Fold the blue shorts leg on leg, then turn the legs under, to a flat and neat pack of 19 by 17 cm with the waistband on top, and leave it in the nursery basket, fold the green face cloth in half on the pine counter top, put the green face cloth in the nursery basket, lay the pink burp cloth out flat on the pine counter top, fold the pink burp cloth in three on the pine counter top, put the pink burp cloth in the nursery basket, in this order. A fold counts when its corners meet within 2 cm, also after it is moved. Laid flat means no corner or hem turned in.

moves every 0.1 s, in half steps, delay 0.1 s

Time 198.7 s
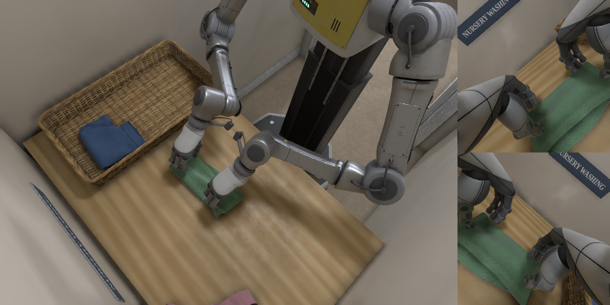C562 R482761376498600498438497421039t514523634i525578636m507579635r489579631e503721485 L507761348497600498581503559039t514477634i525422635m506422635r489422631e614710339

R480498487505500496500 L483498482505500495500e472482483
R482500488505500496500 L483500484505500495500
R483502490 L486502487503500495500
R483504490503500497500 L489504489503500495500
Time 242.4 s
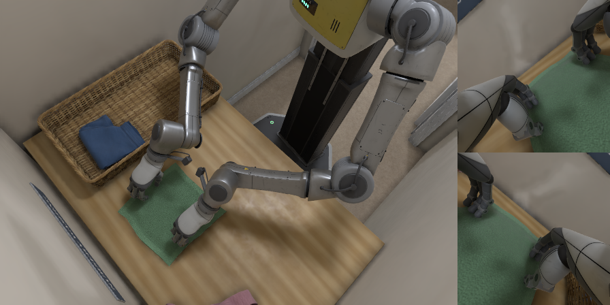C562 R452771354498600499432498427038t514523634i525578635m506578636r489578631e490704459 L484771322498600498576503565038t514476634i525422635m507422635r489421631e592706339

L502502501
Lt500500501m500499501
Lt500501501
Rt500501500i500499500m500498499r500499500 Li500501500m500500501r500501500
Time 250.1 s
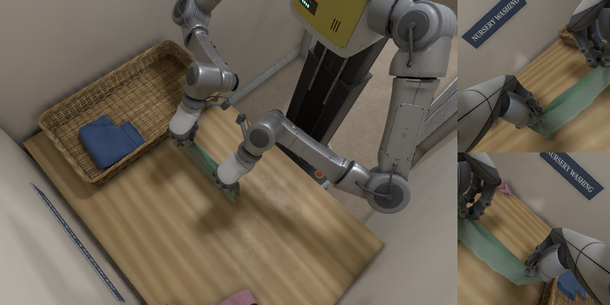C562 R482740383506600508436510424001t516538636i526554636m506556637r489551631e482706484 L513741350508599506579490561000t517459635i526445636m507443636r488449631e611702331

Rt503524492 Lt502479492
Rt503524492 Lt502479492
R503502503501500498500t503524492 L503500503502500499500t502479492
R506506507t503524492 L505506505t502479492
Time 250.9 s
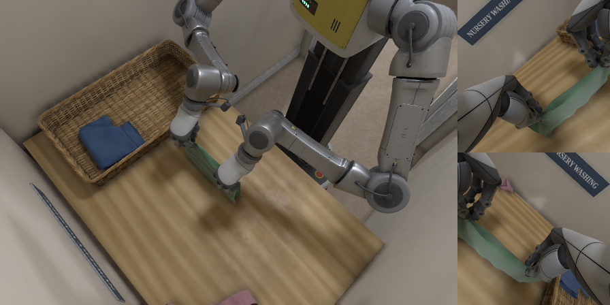C562 R484743384509599510436513424001t516538636i526554636m506556637r489551631e483707485 L514743351511599508579486560000t517459635i526445636m507443636r488449631e611703332

R493512496503500497500t503524492 L495512495503500497500t502479492
R489512491503500497500t503524492 L489512491503500497500t502479492
R486512487503500497500t503524492 L486512487501500496500t502479492
R486510487t503524492 L486510487501500498500t502479492
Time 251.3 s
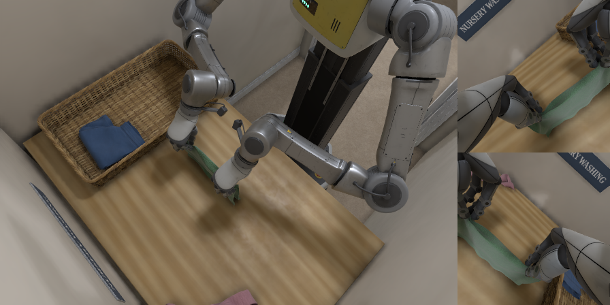C562 R482746382511599513437517425001t516537636i526554636m506556637r489551631e483707483 L512746350513599511578483560000t517459635i526445636m507443636r488449631e610703332

R486508487502500499500t503524492 L486510487501500498500t502479492
R484508488502500499500t503524492 L484508488t502479492e482490495
R484506486501500498500t503524492 L481506484501500498500t502479492
R481506484t503524492 L483506482t502479492
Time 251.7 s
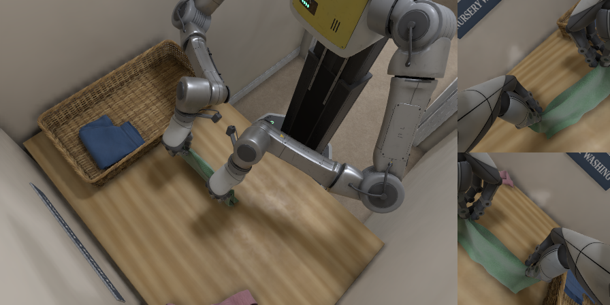C562 R479748379512598515437519425001t516537636i526553636m506556637r489551631e483706479 L509748347515598512578481560000t517459635i526445636m507443636r488449631e607702331

R481506484502500499500t503524492 L483506484t502479492
R481506484t503524492 L481506484500500500500t502479492
R483508484t503524492 L481506484t502479492
R481510484t503524492 L483508484t502479492
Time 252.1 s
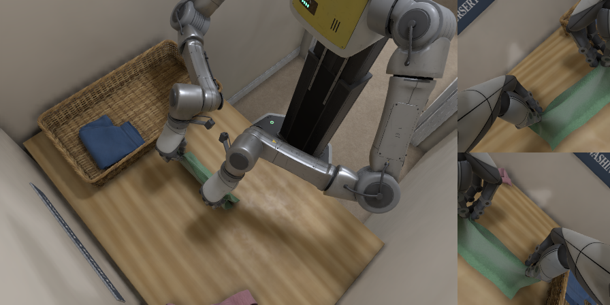C562 R474750375513598516437521425001t516537636i526553636m506556637r489551631e482704475 L505750343516598513578479560000t517459635i526445636m507443636r488449631e604700331

R481510484500500500500t503525492 L483510482500500500500t502479492
R481510484t503525492 L483510482t502479492
R481510484t503525492 L481510484t502479492
R483510484t503525491i496488495 L484512486t502479492
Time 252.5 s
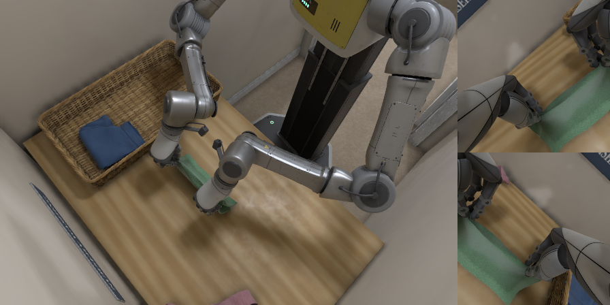C562 R470753371513598516437521425001t516538636i526554636m506556637r489551631e482703472 L501753339517598513577479560000t517459635i526445636m507443636r488449631e601700331

R484512486t503525491m500490495 L484514486t502479493
R484512486t503525491 L484512486t502479493
R484514486t503524491 L484512486t502480492
R484514486t503524491 L484512486t502480492m499508496
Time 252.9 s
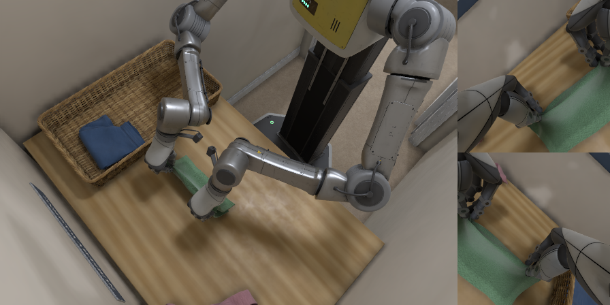C562 R467756367513598516437521425001t516538636i526554636m506556637r489551631e482702468 L497756335517598513577479560000t517458635i526445636m507443636r488449631e598700331

R484514488t503524491 L486514485t502480492
R485514490t503525491e497490482 L486516487t502484494
R487514489t503525492 L487516489t501484494
R487514489t503525492 L487514489t501484494
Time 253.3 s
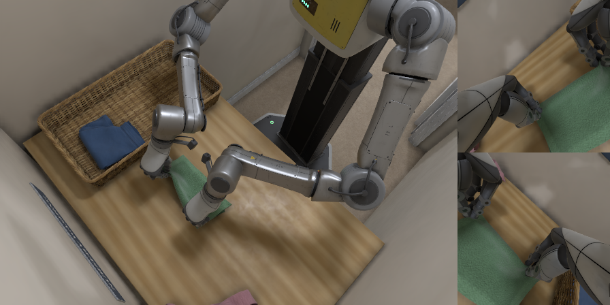C562 R463760364513598516437521425001t516538636i526554636m506556637r489551631e483700464 L494760332517598513577479560000t518454634i526446635m507447635r488449631e595700332

R489514489t503525491 L487514489t501486494i497508496m499503498r500496500
R489514489t503524491 L489514489t501486495m499503499
R487514491t503524491 L489512491t501485494m499503498
R490514493t503524491 L489512491t501488496i498508497m500503499
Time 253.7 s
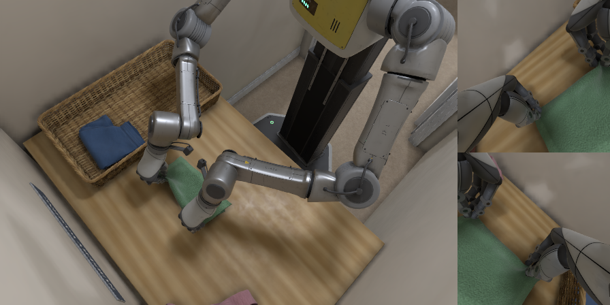C562 R460763361513598516437521425001t516538636i526554636m506556637r489551631e483699460 L491763329517598513577479560000t518453634i525445635m506447635r488445631e592700333

R490512493t503525491 L490512493t500498499i499503499m501500500
R490510493t503525491 L490512493t500499499i499502499
R490508493t503525491 L490510493t500499499i499502499
R492508492t503525491 L492508494
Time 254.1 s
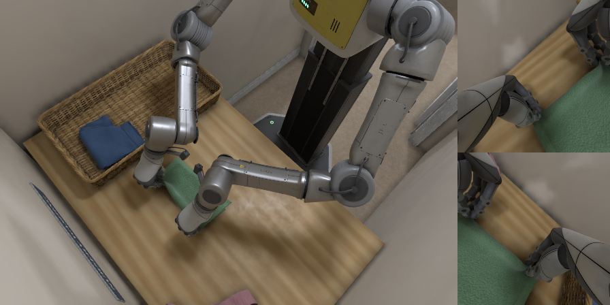C562 R458766359513598516437521425001t516538636i526554636m506556637r489551631e484698457 L488766327517598513577479560000t518455634i525444636m507446635r488445631e589700334

R494508493t503525491 L494508493
R495508495t503525491 L495508495
R496506499t503525491 L495504497
Rt503525491
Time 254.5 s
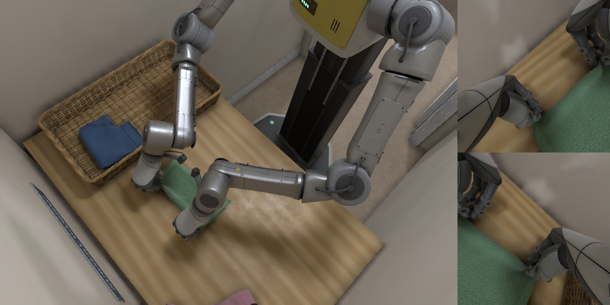C562 R456768357513598516437521425001t516538636i526554636m506556637r489551631e486697454 L487769325517598513577479560000t518455634i525444635m507446635r488445631e587700335

Rt503525491
Rt503525491
Rt503525491
Rt502521493i497491497m500493497r500502501 Lt500500499i500499500m500498500r500498500
Rt500507497i499504500m500505499r500512501 Lt498509500i501491501m500491500r500490501
Rt498492498i500517501m500518499r500526502 Lt497519501i502482501m500477503r500482501
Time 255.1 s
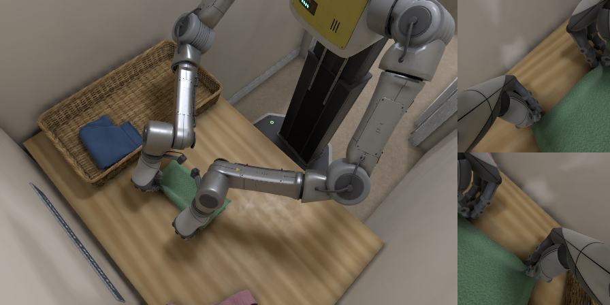C562 R456769357513598516437521425001t516538636i525554636m507556637r489552631e486697454 L486769325516598513577479560000t518455633i525444636m507446635r488445631e587700336

Rt498486499i501522501m500521499r500519500 Lt497521501i500482501m499485500r500480500
Rt497484499i500521498m500517499r500508498 Li499486499m499486499
Rt499491499i500511498m500507499r500506498 L501498502m500494499
Rt500498500
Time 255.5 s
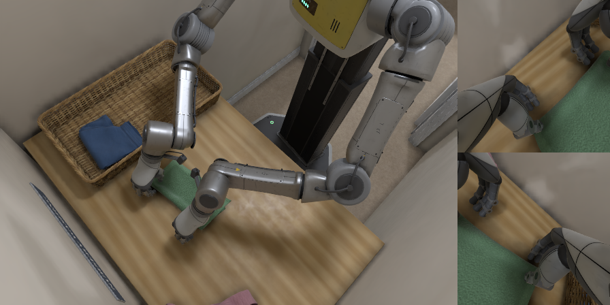C562 R456769357513598516437521425033t514526634i525574636m507576636r489573632e486697454 L486769325516598513577479560034t514476634i526424636m506426635r488423632e587700336

Lt500499500
Lt500499500
Li500501500
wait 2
R500496500 L501496502
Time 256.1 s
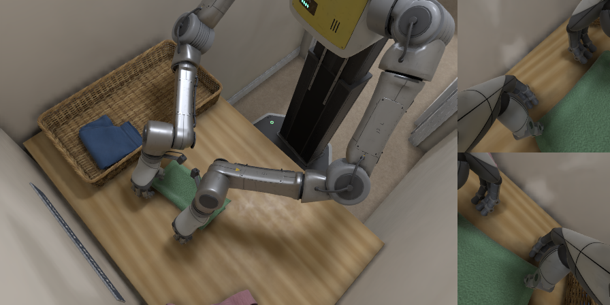C562 R456769357513598516437521425038t514524634i525578635m507578635r489579631e486697454 L486769325516598513577479560038t514477634i525422635m507422635r488422631e586700336

R498492499 L501492502e495492495
R495488497498500501500 L503488503499500502500
R493486496 L503486503
R493486496497500503500 L503484503499500502500
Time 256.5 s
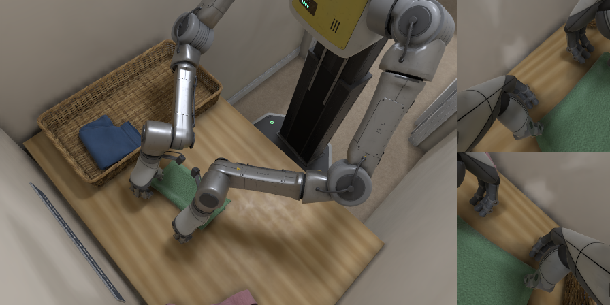C562 R455767356513598515437520425038t514524634i525578635m507578635r489579631e485697453 L486767325515598512578480560038t514477634i525422635m507422635r488422631e587699335

R495486495493500506500 L501480502497500503500
R498484499493500506500 L501480504497500503500
R501480502495500504500 L502480506497502505500
R504478505495500504500 L500480508495504505500
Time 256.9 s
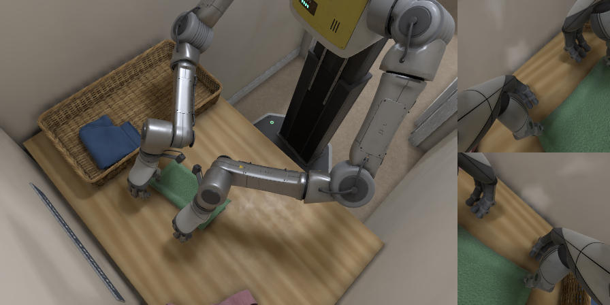C562 R454764355510599512436515424038t514524634i525578635m507578635r489579631e485697454 L486764325513599510578483560038t514477634i525422635m507422635r488422631e588699334

R508478508495498504500 L500484508495502505500
R511480509495498504500 L503486510497502505500
R513484509495498504500 L506488513497502505500
R513488509497498503500 L506488515497502505500
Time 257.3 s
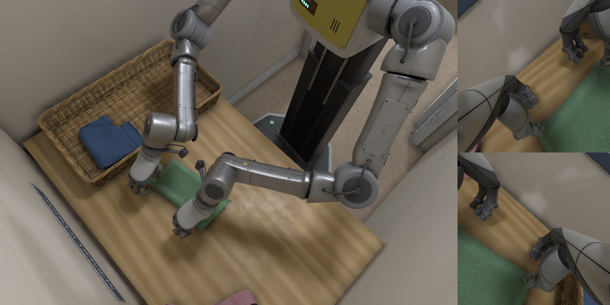C562 R455760356507599508437511423038t514524634i525578635m507578635r489579631e484698458 L486761326510599508580488559038t514477634i525422635m507422635r488422631e591699333

R515490510497498503500 L507490517497500503500
R515494510497498503500 L507490517497500503500
R517496510 L507492517497502503500
R515494510499498502500 L507494517497502503500
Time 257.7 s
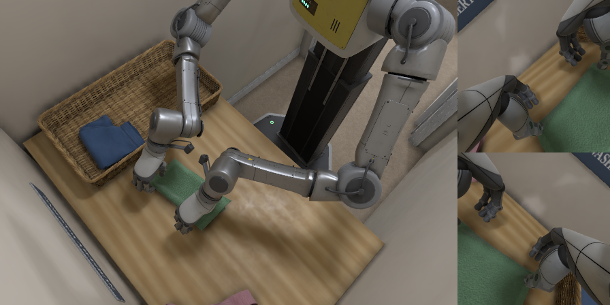C562 R458759357505600506438507422038t514524634i525578635m507578635r489579631e484700462 L487759329507600505581492559038t514477634i525422635m507422635r488422631e593701334

R515496510 L508496514499500502500
R511498509498500501500e495500505 L506498513499500502500
R505498505
hold
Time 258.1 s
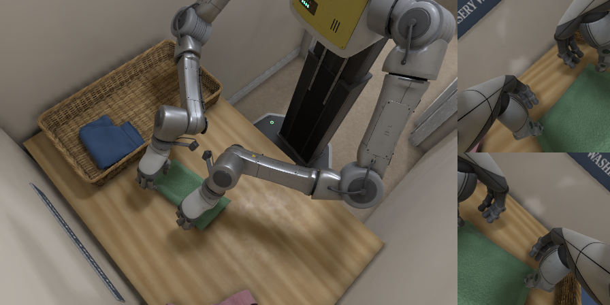C562 R460759359503600505438506422038t514524634i525578635m507578635r489579631e484702465 L489759332505600503581494558038t514477634i525422635m507422635r488422631e595702334

L501498502
hold
L505498505
L512498507499498502500
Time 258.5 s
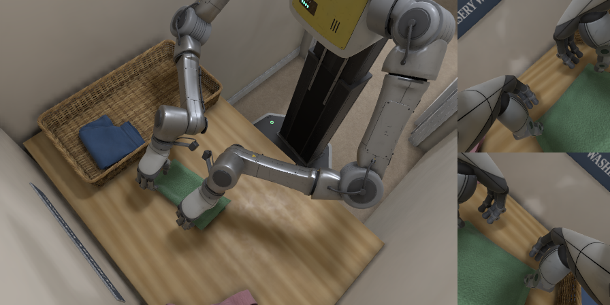C562 R460759359504600505438506422038t514524634i525578635m507578635r489579631e483701465 L488759332505600503581494558038t514477634i525422635m507422635r488422631e595702334

L518498512497496505500
L523500514495496505500
L525502514495496505500e522508504
L525502516495496505500
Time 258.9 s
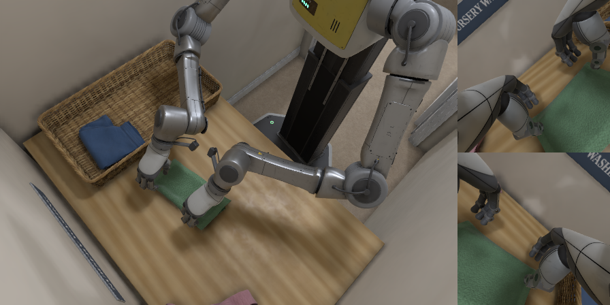C562 R460758359504600505438506422038t514524634i525578635m507578635r489579631e483701465 L492759334502600501580498560038t514477634i525422635m507422635r488422631e599704335

L528502517495496505500
L528504519495496505500
L528504519496494507500
L531506521494494508500
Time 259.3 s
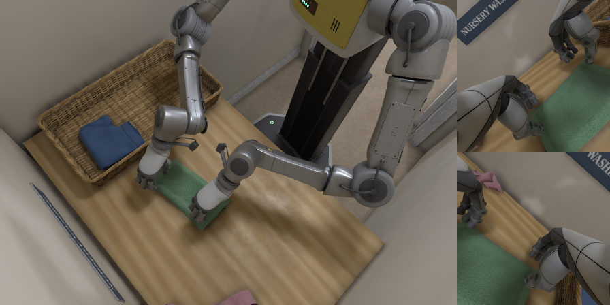C562 R460759359504600505438506422038t514524634i525578635m507578635r489579631e483701465 L497760337497600498578504563038t514477634i525422635m507422635r488422631e606707337

L531508521493494506500
L531512522493492506500
L531516521493492506500
L528518519495494505500e525514516
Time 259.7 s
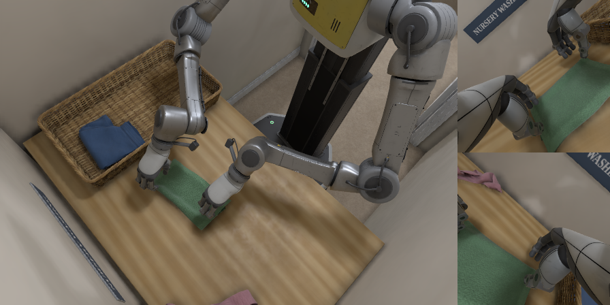C562 R460759359504600505438506422038t514524634i525578635m507578635r489579631e483701465 L504762341492599493574510567038t514477634i525422635m507422635r488422631e612711342

L521518517497496505500
L516520512497498503500
L510522507
L505522505
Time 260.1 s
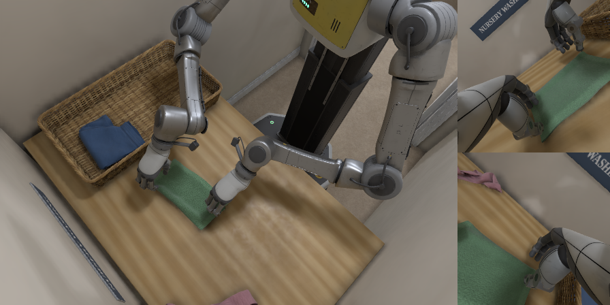C562 R460758359504600505438506422038t514524634i525578635m507578635r489579631e483701465 L508766344490599490572514568038t514477634i525422635m507422635r488422631e617714345

L501520504
L501518504
L503512503
L502506501
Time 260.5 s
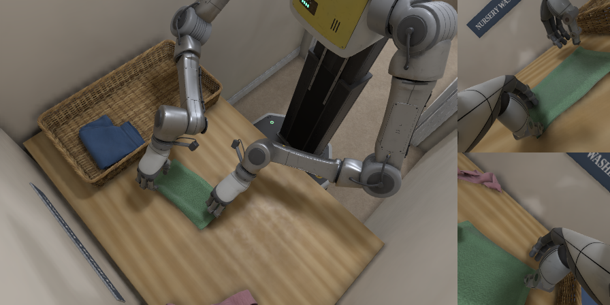C562 R460759359504600505438506422038t514524634i525578635m507578635r489579631e483701465 L508771344490599490572514568038t514476634i525422635m507422635r488422631e618716347

hold
Lt500501500
hold
L500500500t500502500
L499500498
L499500496
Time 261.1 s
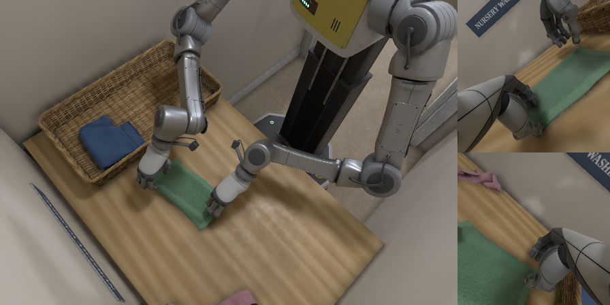C562 R460759359504600505438506422038t514524634i525578635m507578635r489579631e483701465 L508771344490599490572514568038t514476634i525422635m507422635r488422631e618716347

L496500495
L496500493
L495500491t500500501
L495500491
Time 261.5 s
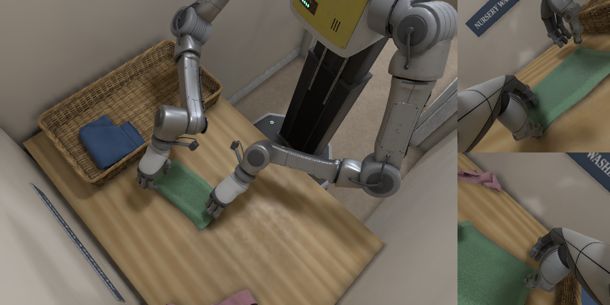C562 R460758359504600505438506422038t514524634i525578635m507578635r489579631e483701465 L507771343490599490572514568039t514478634i525422635m507422635r488422631e617716347

L495500491
L495502491t500498500
L495502491
L495502491t500497500
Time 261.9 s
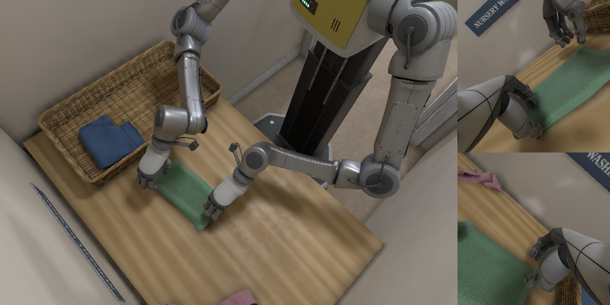C562 R460758359504600505438506422038t514524634i525578635m507578635r489579631e483701465 L506771341490599490572514568040t514478635i525422635m507422635r488422631e616715346

L496502493
L496500495t500498499
L496500495
Lt500499499e494496493
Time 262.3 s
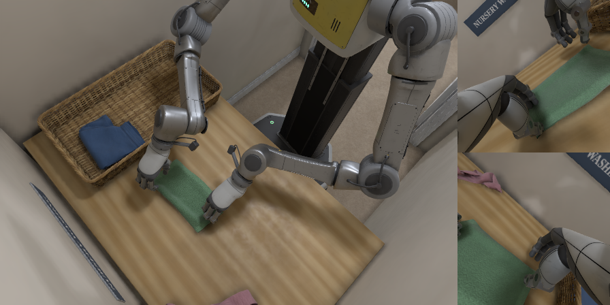C562 R460758359504600505438506422038t514524634i525578635m507578635r489579631e483701465 L505771339490599490572514568038t514477635i525422635m507422635r488422631e615715346

L499500498
hold
hold
hold
L501492502t500500501
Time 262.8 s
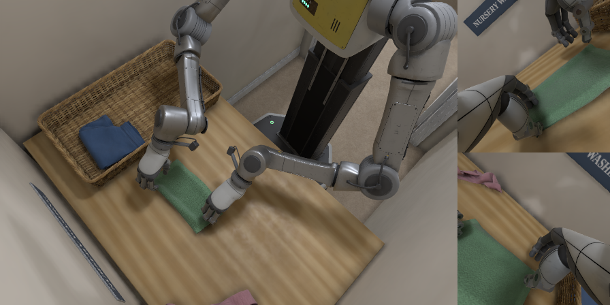C562 R460758359504600505438506422038t514524634i525578635m507578635r489579631e483701465 L505771339490599490572514568037t514476634i525422635m507422635r488422631e615714345

L501486502
L501480502500500500500t500501501
L501478502502502499500t500501500
L500476500
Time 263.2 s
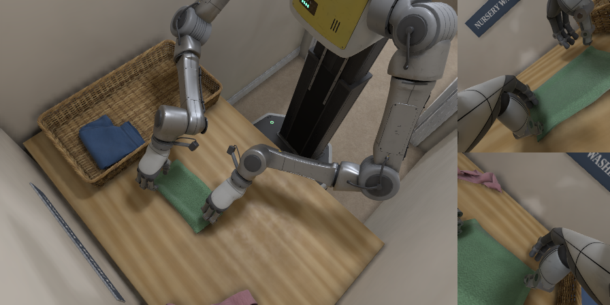C562 R460759359504600505438506422038t514524634i525578635m507578635r489579631e483701465 L505769338490599490572514568038t514476635i525422635m507422635r488422631e615714344

L498476501501502498500
L494476500503504495500
L491476496505504495500
L484474494505504495500
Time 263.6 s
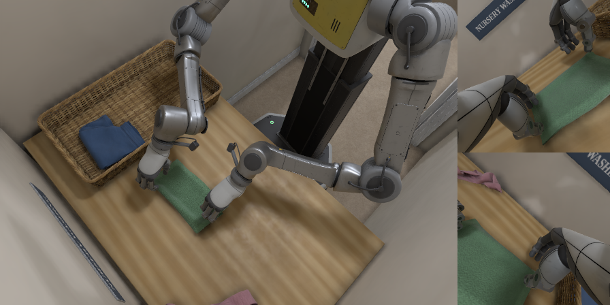C562 R460758359504600505438506422038t514524634i525578635m507578635r489579631e483701465 L504764338492599492573512567038t514477634i525422635m507422635r488422631e614712342

L480476495507504494500
L478480494506506492500e464476477
L476484494506506492500
L476488496505506495500
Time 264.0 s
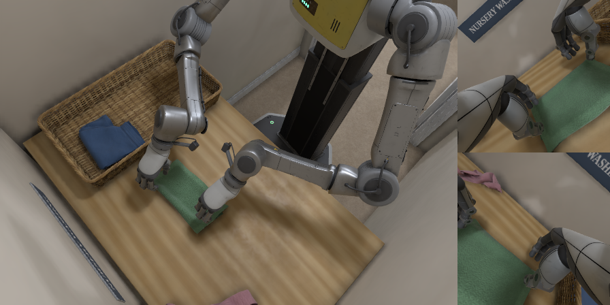C562 R460758359504600505438506422038t514524634i525578635m507578635r489579631e483701465 L500760337496600497576505565038t514477634i525422635m507422635r488422631e609708338

L479490498505506495500
L479490498505504495500
L478492496505504495500
L481494497503504495500
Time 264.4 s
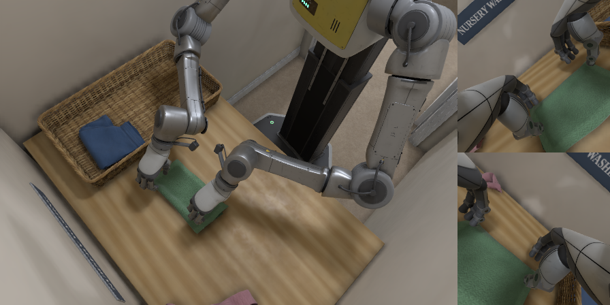C562 R460758359504600505438506422038t514524634i525578635m507578635r489579631e483701465 L495758336501600501579499562038t514477634i525422635m507422635r488422631e603705335

L482496497503506495500
L485496498
L487496499501502498500
L492498500501502498500
